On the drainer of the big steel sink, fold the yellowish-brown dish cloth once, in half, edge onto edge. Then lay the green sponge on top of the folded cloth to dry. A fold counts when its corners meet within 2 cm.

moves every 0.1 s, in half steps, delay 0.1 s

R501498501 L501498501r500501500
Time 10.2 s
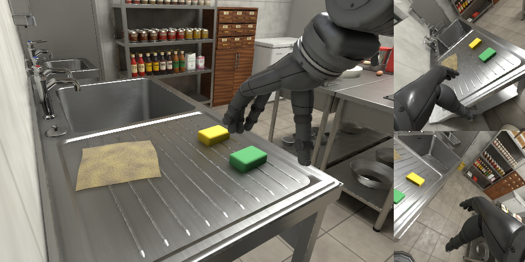C526 R601529420500600500448500585096t515488623i521606624m504606625r487607622l472604602e685498432 L529546334500600500553500415096t515512623i521394624m504394625r487393622l472396602e570509242

L490502510500492500500t500494501i500506501m500506500r500506500l500504502
L471510522500482500500t500489501i500511501m500512500r500512500l500509504
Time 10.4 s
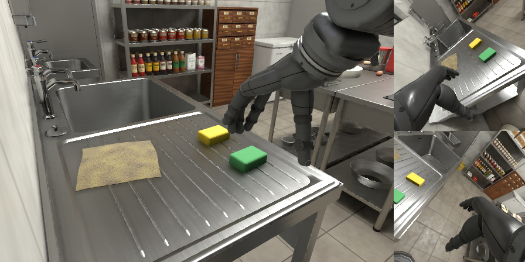C526 R601529420500600500448500585096t515488623i521606624m504606625r487607622l472604602e685498432 L528546334500600500553500415096t515512623i521395624m504394625r487394622l472396602e570509242

L452516534500470500500t500488501i500512501m500512500r500512500
L441520540500464500500t500487500i500512500m500512500r500512500
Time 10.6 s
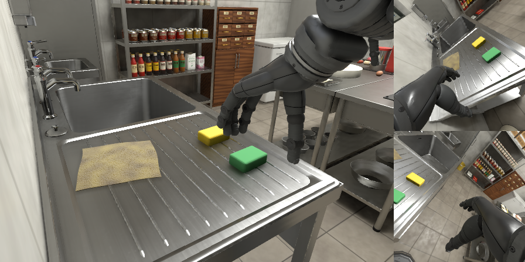C526 R601529420500600500448500585096t515488623i521606624m504606625r487607622l472604602e685498432 L525547336500600500559500419086t515504624i521403626m504402625r487402622l472402605e568508243

L437520544500462500500t500488500i500511500m500512500r500512500l501506503
L437522544501462501500t500489500i500510500m500511500r500511500l501510503
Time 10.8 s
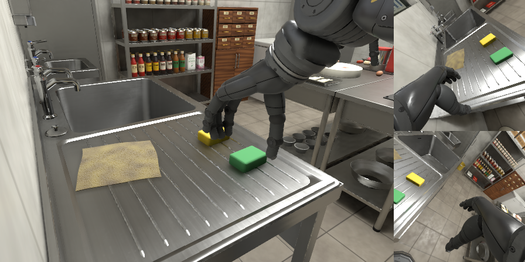C526 R601529420500600500448500585096t515488623i521606624m504606625r487607622l472604602e685498432 L519549340500600500568500427071t515496624i521410626m504409625r488409622l472405606e565504248

L437522544500460503500t500487500i500505500m500504500r500506500l501510502
L438522542500460503500t500499500i500501500m500501500r500501500l500505501e462464570
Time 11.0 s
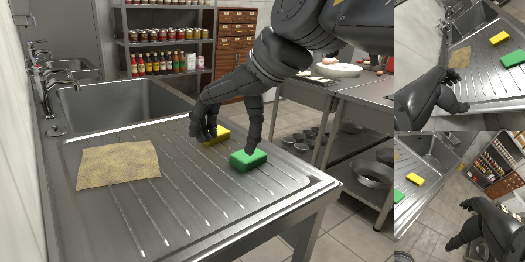C526 R601529420500600500448500585096t515488623i521606624m504606625r487607622l472604602e685498432 L512551344500600500577500437058t515490624i521417626m504416625r488416622l473412609e560501254

L437520544500460500500t500494500i500504500m500503500r500501500l500502500e461466575
L437520544501460501500t501482497i500512499m500508499
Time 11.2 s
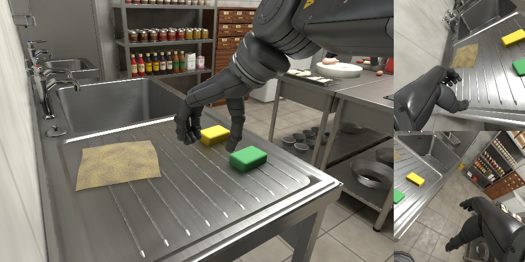C526 R601529420500600500448500585096t515488623i521606624m504606625r487607622l472604602e685498432 L505554350500600500587500451054t515487625i521418626m504417625r488417622l473414609e555496264

L437520541501460501500t500497500i500502500m500501500l500502500
L438520540500462503500t500507500i500497500m500499500
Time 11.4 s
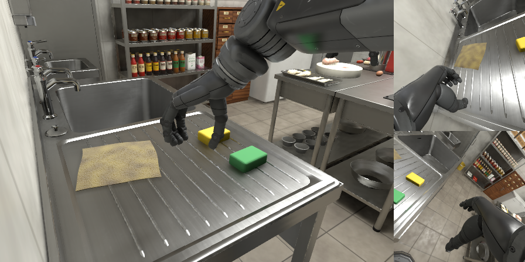C526 R601529420500600500448500585096t515488623i521606624m504606625r487607622l472604602e685498432 L500556353500600500592500460038t516476624i521424625m504421625r488418622l473416609e553495268

L438520540500462500500
L437520541500460500500
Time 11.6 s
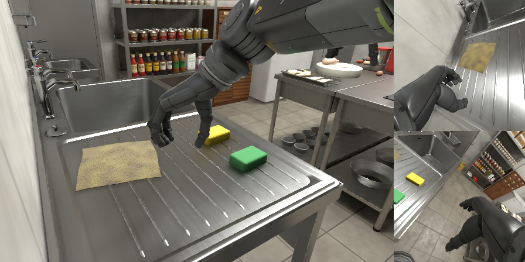C526 R601529420500600500448500585096t515488623i521606624m504606625r487607622l472604602e685498432 L493558357500600500596500472049t515484624i521420626m504419625r488418622l473416609e550493277

L438522542501460501500
L438520542500460503500
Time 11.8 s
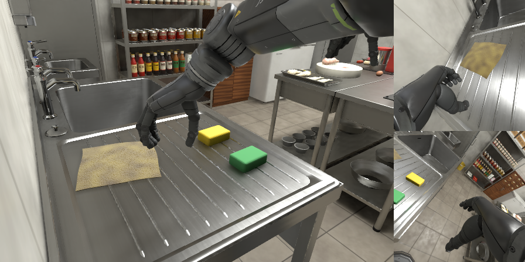C526 R601529420500600500448500585096t515488623i521606624m504606625r487607622l472604602e685498432 L487560361500600500599499485053t515487624i521419625m504419625r488418622l473416609e547491286

L438520542500462503500e471520594
L437520541501462501500e468534591
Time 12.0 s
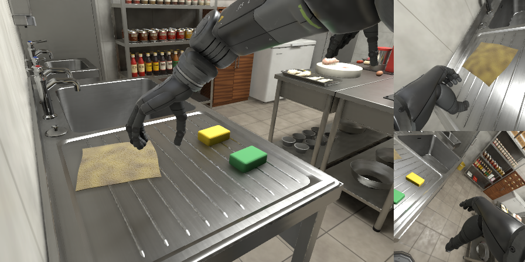C526 R601529420500600500448500585096t515488623i521606624m504606625r487607622l472604602e685498432 L481563365500600499600500498054t515488624i521419625m504419625r488418622l473416609e544491296

L437524538501460501500e465550585
L440526538501460501500e467558587
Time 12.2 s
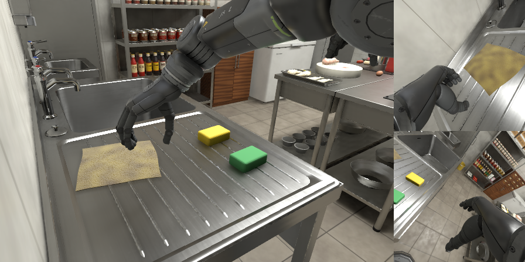C526 R601529420500600500448500585096t515488623i521606624m504606625r487607622l472604602e685498432 L474565369500600500599500511054t515488624i521419625m504419625r488418622l473416609e541494305

L441534540499470501500e471566586
L437540541499482501500
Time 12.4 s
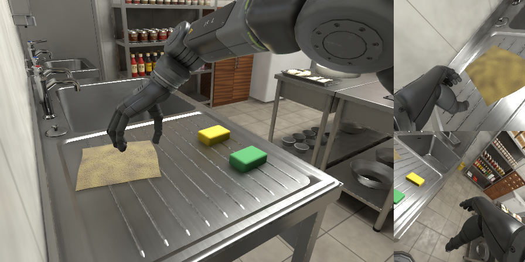C526 R601529420500600500448500585096t515488623i521606624m504606625r487607622l472604602e685498432 L468568373500600500597500524054t515488624i521419625m504419625r488418622l473416609e538500313

L434550544
L432554542501498501500
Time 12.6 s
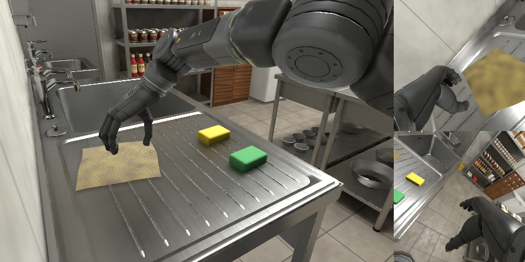C526 R601529420500600500448500585096t515488623i521606624m504606625r487607622l472604602e685498432 L462573377500600499596500529054t515488624i521419625m504419625r488418622l473416609e536506322

L442552538
L458542526e507572568
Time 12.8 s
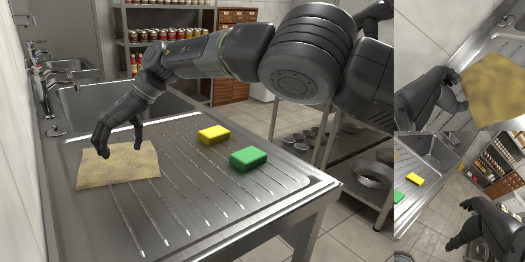C526 R601529420500600500448500585096t515488623i521606624m504606625r487607622l472604602e685498432 L454580383500600499595500530054t515488624i521419625m504419625r488418622l473416609e535519335

R504498499 L477524514503502503500e507540545
L491504505
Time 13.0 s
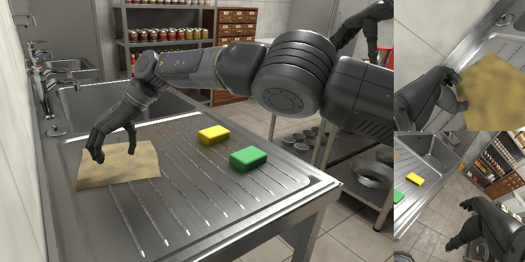C526 R601529420500600500448500585096t515488623i521606624m504606625r487607622l472604602e685498432 L451583384500600499596500530054t515488624i521419625m504419625r488418622l473416609e535522338

hold
hold
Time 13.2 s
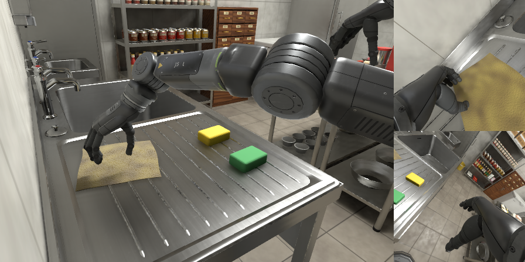C526 R601529420500600500448500585096t515488623i521606624m504606625r487607622l472604602e685498432 L451583385500600500596500529054t515488624i521419625m504419625r488418622l473416609e536523341

hold
hold
